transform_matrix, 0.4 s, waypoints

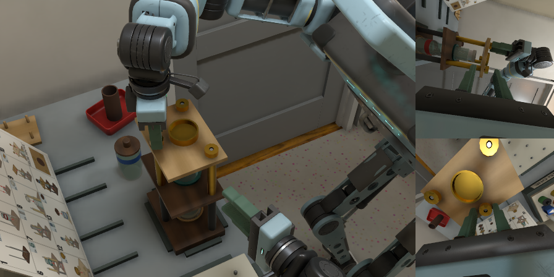R 591 -106 304, 0 0 -100, 40 92 0, 33. L 528 69 272, 24 -97 0, -1 -1 100, 36. Camera 793 544 1066, -28 -59 -75, -90 43 -1
right matrix: -0.918 0.396 0.000 0.591 0.396 0.918 0.001 -0.106 0.000 0.001 -1.000 0.304; gripper: 0.033
left matrix: 0.971 -0.010 0.238 0.528 0.238 -0.006 -0.971 0.069 0.011 1.000 -0.004 0.272; gripper: 0.036

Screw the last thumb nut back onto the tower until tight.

right matrix: -0.888 -0.460 0.003 0.591 -0.460 0.888 0.003 -0.106 -0.004 0.001 -1.000 0.294; gripper: 0.019
left matrix: 0.971 -0.010 0.238 0.527 0.238 -0.006 -0.971 0.069 0.011 1.000 -0.003 0.272
